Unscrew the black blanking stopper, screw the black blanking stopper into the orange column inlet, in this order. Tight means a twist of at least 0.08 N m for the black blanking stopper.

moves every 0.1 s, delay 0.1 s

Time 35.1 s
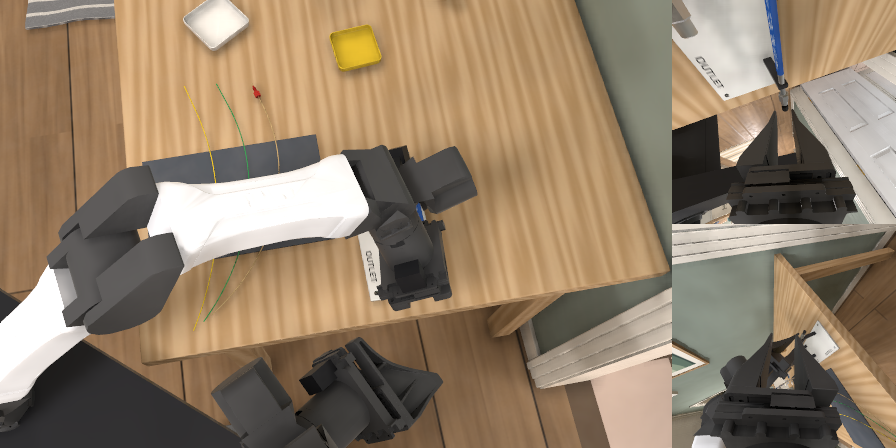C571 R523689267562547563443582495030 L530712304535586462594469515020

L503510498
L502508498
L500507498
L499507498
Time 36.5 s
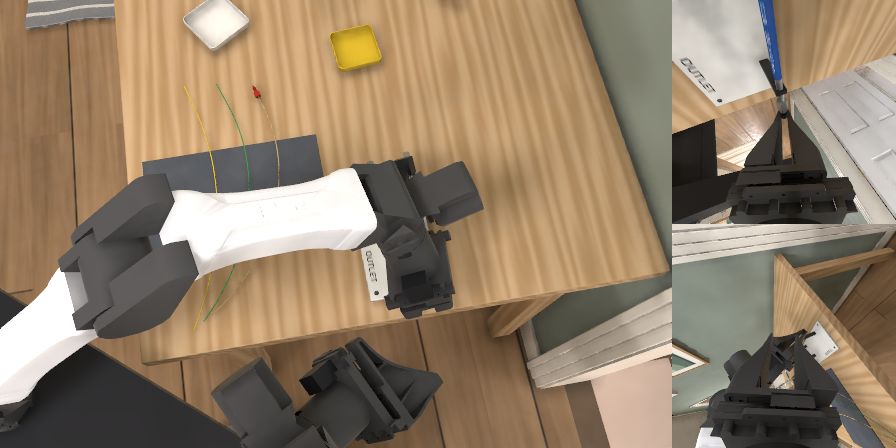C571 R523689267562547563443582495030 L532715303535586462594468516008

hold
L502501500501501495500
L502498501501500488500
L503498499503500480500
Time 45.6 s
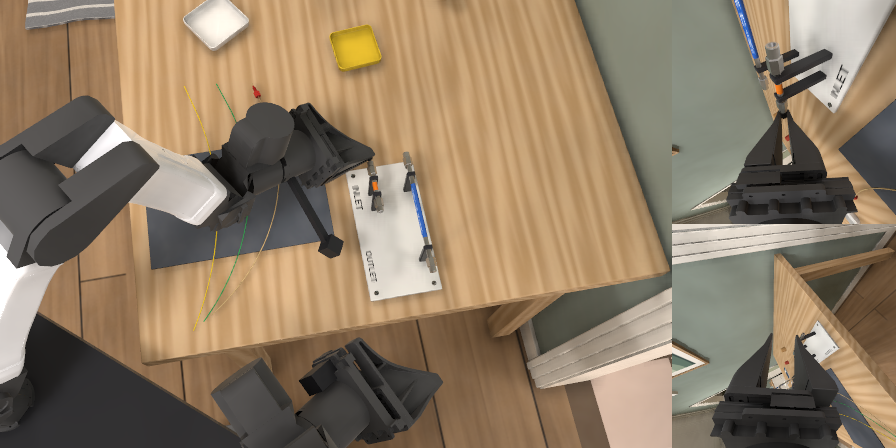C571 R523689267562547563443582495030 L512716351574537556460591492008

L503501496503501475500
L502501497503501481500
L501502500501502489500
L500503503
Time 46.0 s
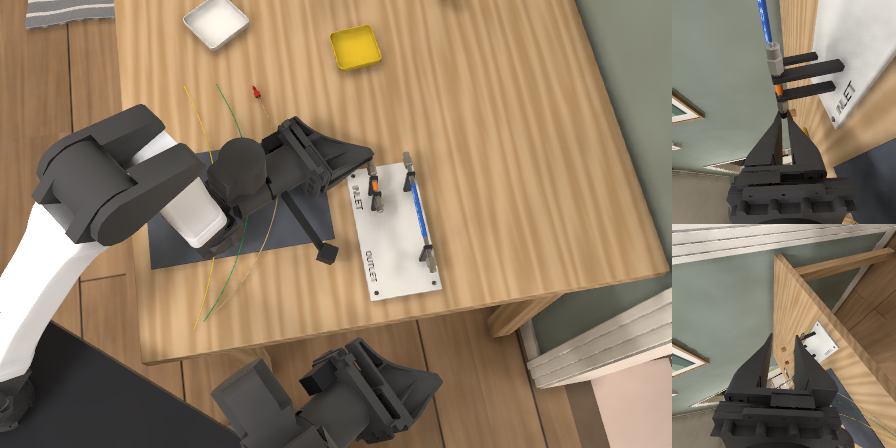C571 R523689267562547563443582495030 L513716352581513558487599496008

L499503504
L499503503
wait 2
L499503503500499501510
L499503503500499501509
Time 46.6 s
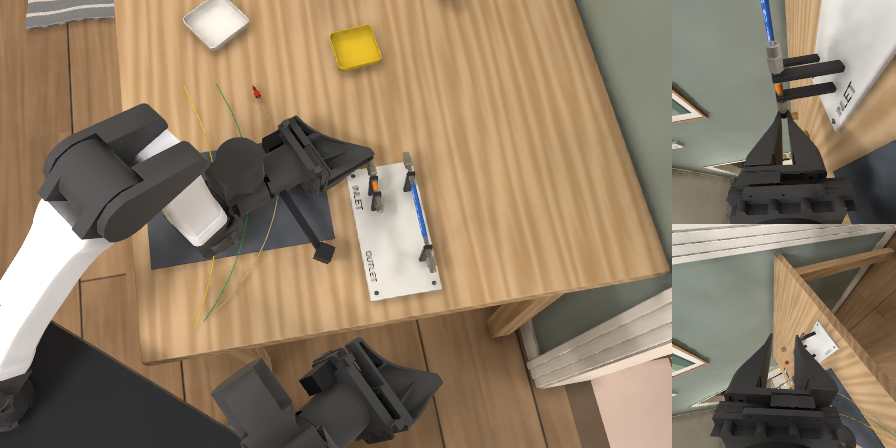C571 R523689267562547563443582495030 L513716352582513556487599496008

hold
hold
L500501502500496505500
L500498500501489512500
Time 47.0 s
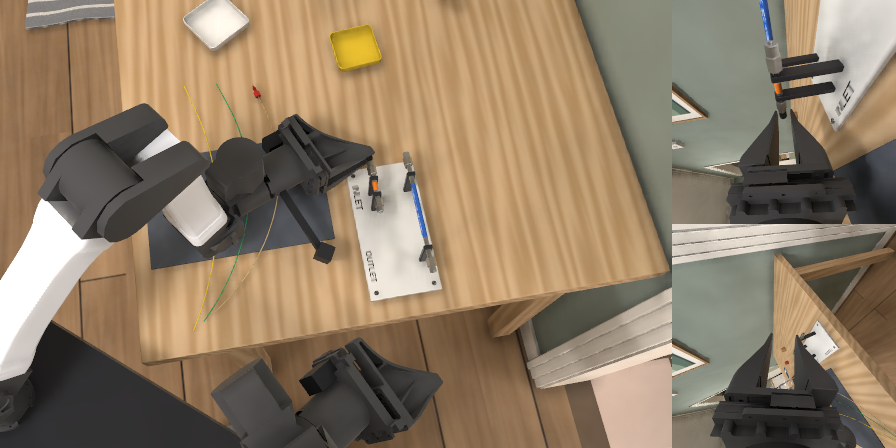C571 R523689267562547563443582495030 L513716352582513556487599496017

L499495499501488522500
L501494497499493530500
L500494499496498534500
L497497499495500535500
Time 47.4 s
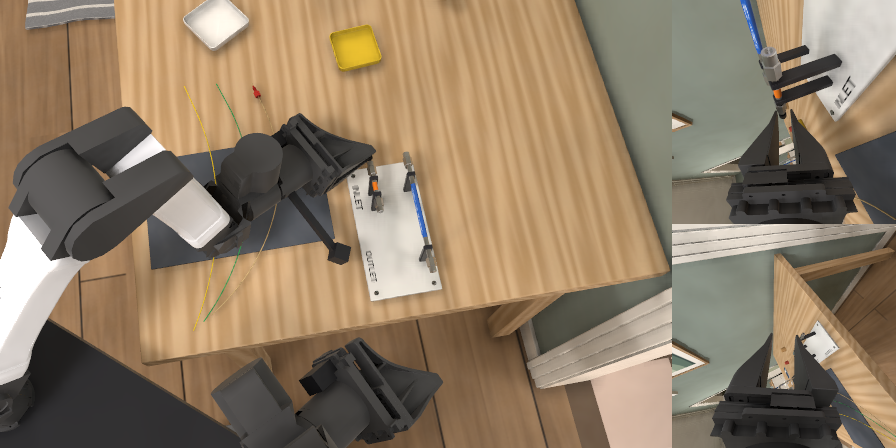C571 R523689267562547563443582495030 L513715352566538565456590492017

L496500498494501535500
L495503497493501537500
L496501497494501537500
L496497498495501537500
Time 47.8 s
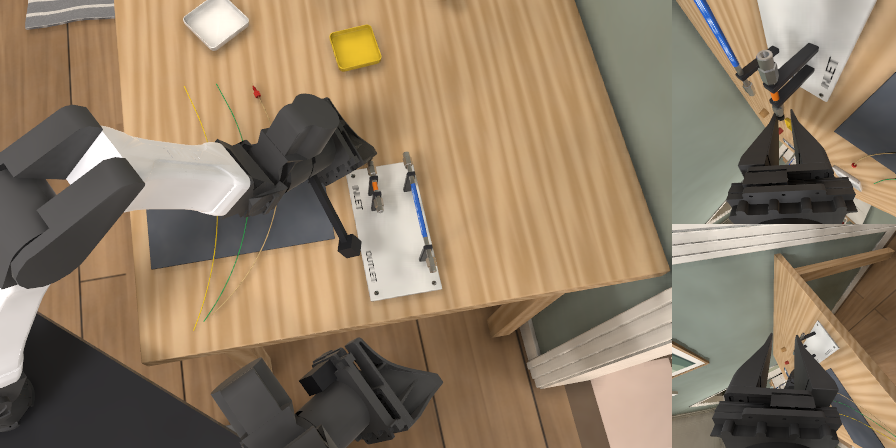C571 R523689267562547563443582495030 L511717351539570559419557486017

L496498498495501533500
L496500498495500528500
L496501497496500521500
L497501497498500514500
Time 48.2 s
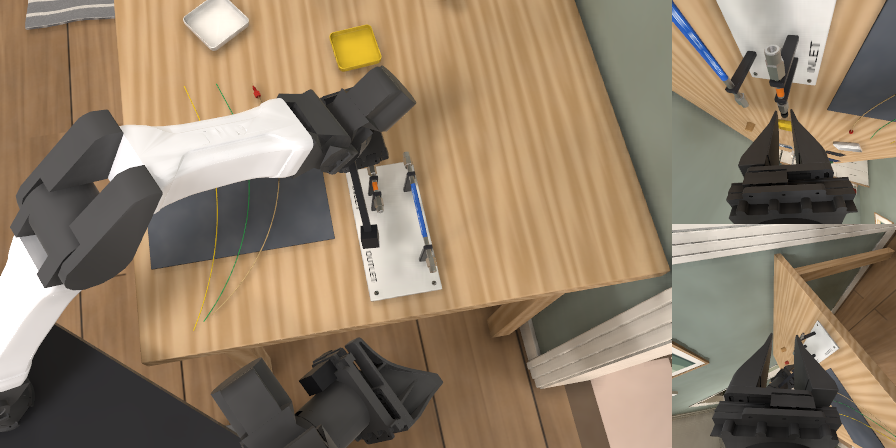C571 R523689267562547563443582495030 L511715351507584554403518484017

L498501498499501508483
hold
L500501500
hold
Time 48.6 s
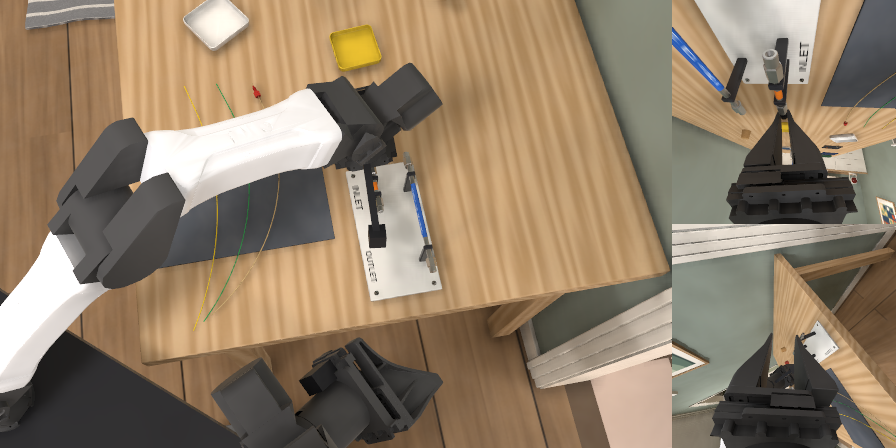C571 R523689267562547563443582495030 L510715351500585553402510485008

L500501499500500498500
L501498502501499491500
L503497501502499483500
L504498501504499475500
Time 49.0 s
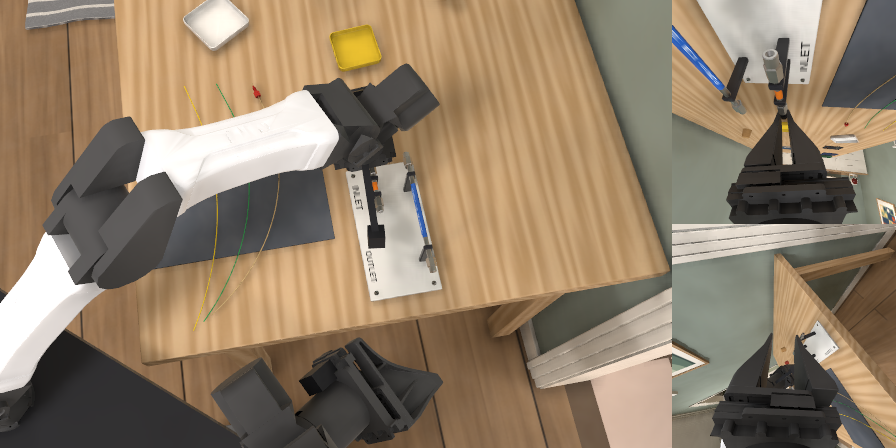C571 R523689267562547563443582495030 L510715351506584554403517484008

L504498501505499470500
L504498501506499467500
L504500501505499468500
L503504500505499468500
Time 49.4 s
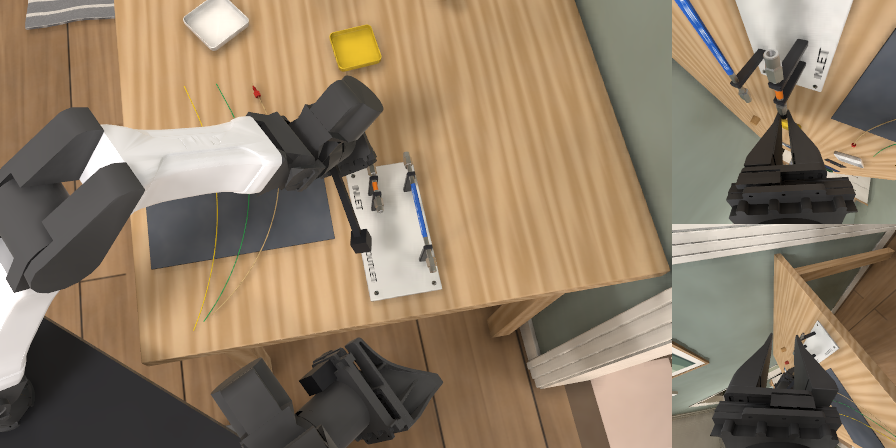C571 R523689267562547563443582495030 L511716352537571560418555485008

L502505500505500469500
L502504500505499469500
L502503500505499469500
L501502500505499468500
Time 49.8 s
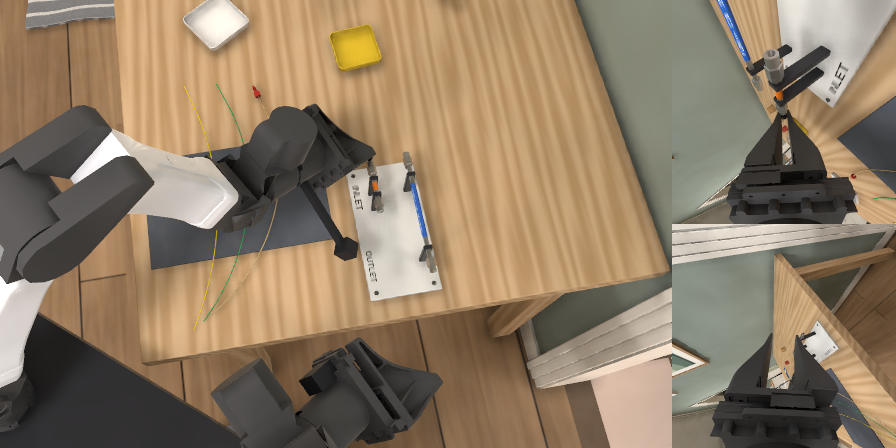C571 R523689267562547563443582495030 L512716352562546564448585490008

L501501500505500470500
L501500500504500475500
L500500500503500484500
L499501499501500492500
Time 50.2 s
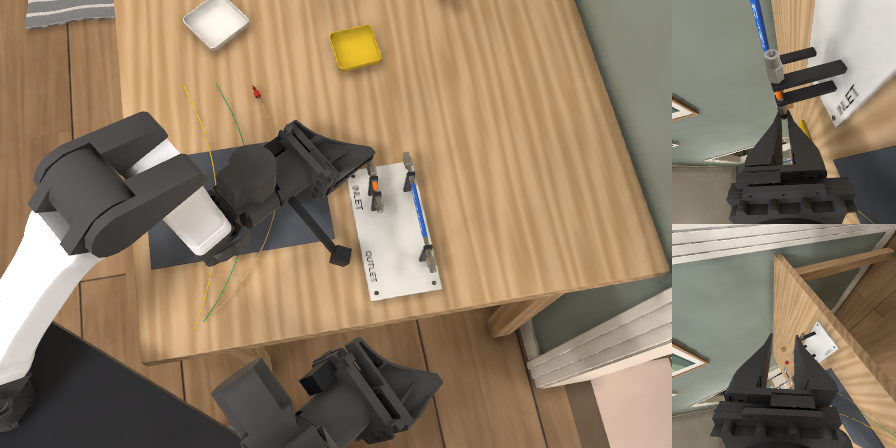C571 R523689267562547563443582495030 L513716352573516567483598496008

L499501499
hold
L499501499500501499500
L499501499500501499510
L499501499500501499509
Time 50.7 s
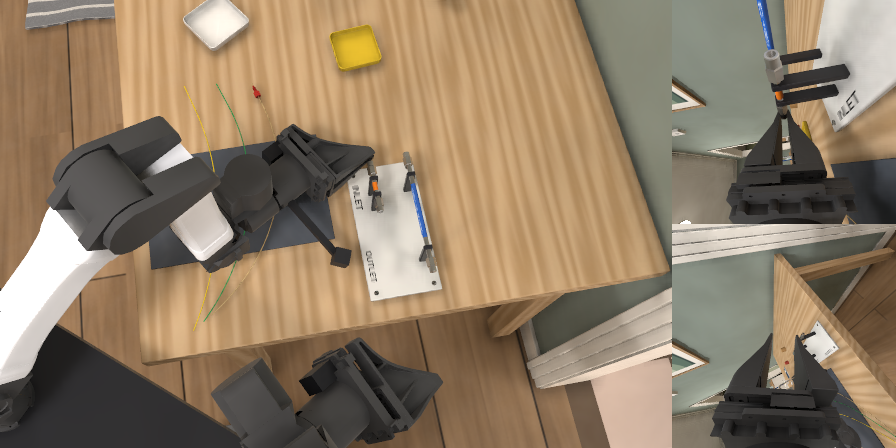C571 R523689267562547563443582495030 L513716352573512567487599497010

hold
hold
L499500500499500504500
L500499499498500512500
